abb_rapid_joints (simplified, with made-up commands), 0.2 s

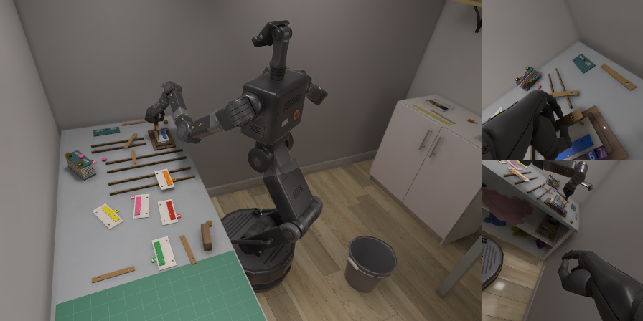R joints -11 57 27 118 88 -85 -35, 329 -381 966, -1 0 -100, 65 76 0, 0, tips 33 78 94, 29 110 121, 6 40 64, -10 38 58, -22 38 54. L joints 51 6 -33 70 -8 -106 83, 600 188 912, 5 -3 -100, -45 -89 0, 6, tips 17 -31 107, 18 -61 108, 6 -43 69, -10 -41 61, -21 -40 55. Torso joints 335. Base. Camera -623 1118 1811, 45 -66 -61, -80 -60 6
T_ROB_R: MoveAbsJ [-11.4,57.2,27.2,117.7,87.6,-84.6,-35.0], v10, fine, tool0;
T_ROB_R: g_MoveTo 0.0;
T_ROB_R: Set_thumb [32.9,77.8,94.5];
T_ROB_R: Set_index [28.8,109.8,121.3];
T_ROB_R: Set_middle [5.6,40.3,63.7];
T_ROB_R: Set_ring [-9.5,38.0,58.4];
T_ROB_R: Set_little [-22.0,37.7,54.3];
T_ROB_L: MoveAbsJ [50.7,6.3,-33.5,70.3,-7.8,-105.8,82.6], v10, fine, tool0;
T_ROB_L: g_MoveTo 6.0;
T_ROB_L: Set_thumb [17.1,-31.2,106.8];
T_ROB_L: Set_index [18.0,-61.2,107.6];
T_ROB_L: Set_middle [5.9,-43.2,68.6];
T_ROB_L: Set_ring [-9.6,-41.1,61.0];
T_ROB_L: Set_little [-21.5,-39.6,54.7];
Set_torso [334.9];
Set_base [0.0,0.0,0.0];

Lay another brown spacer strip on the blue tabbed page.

T_ROB_R: MoveAbsJ [-11.4,57.2,27.2,117.6,87.6,-84.6,-35.0], v10, fine, tool0;
T_ROB_R: Set_thumb [32.6,78.3,94.9];
T_ROB_R: Set_index [29.0,110.2,121.7];
T_ROB_R: Set_middle [5.6,39.5,64.4];
T_ROB_R: Set_ring [-9.6,38.0,58.3];
T_ROB_R: Set_little [-21.7,37.9,54.6];
T_ROB_L: MoveAbsJ [50.3,6.4,-33.5,70.4,-7.9,-105.3,82.9], v20, fine, tool0;
T_ROB_L: g_MoveTo 3.1;
T_ROB_L: Set_thumb [17.0,-33.0,105.8];
T_ROB_L: Set_index [18.2,-58.5,106.5];
T_ROB_L: Set_ring [-9.7,-41.0,61.6];
T_ROB_L: Set_little [-21.3,-39.7,54.5];
